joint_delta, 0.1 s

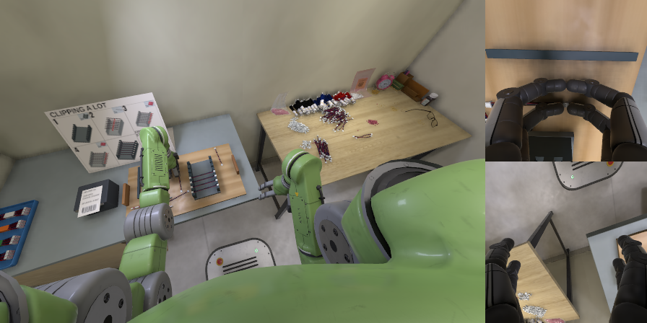R joints 5 -64 70 117 110 158 32, 282 -219 113, 9 -3 -100, 29 96 0, 126, tips 18 -79 144, 18 78 144, -18 78 144, -18 -78 144. L joints 0 -1 64 34 135 121 -39, 551 210 11, -1 6 -100, 100 5 0, 0, tips 18 7 130, 18 -8 131, -18 -10 131, -18 9 131. Torso joints 682. Base. Camera 99 -18 714, 51 -14 -85, -25 -97 0

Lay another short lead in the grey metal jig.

R500501501498500500500500t500500500i500500500m500500500r500500500 L502540478476506489472501t500499500i500503500m500501498r500499498 B500500500
